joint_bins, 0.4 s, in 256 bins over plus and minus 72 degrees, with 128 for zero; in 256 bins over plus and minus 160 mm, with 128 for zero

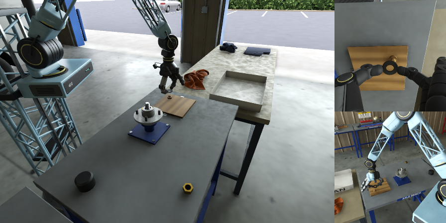R joints 3 37 19 114 -23 32 -26, 647 125 69, 1 -1 -100, 53 85 0, 33, tips 0 -30 158, 30 120 161, 0 27 160, -30 117 163. Torso joints 561. Camera 666 -818 545, -3 83 -55, 100 2 -2

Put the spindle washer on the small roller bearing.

146 115 134 136 133 133 110 30 128 131 127 128 123 132 128 124 126 128 125 130 128
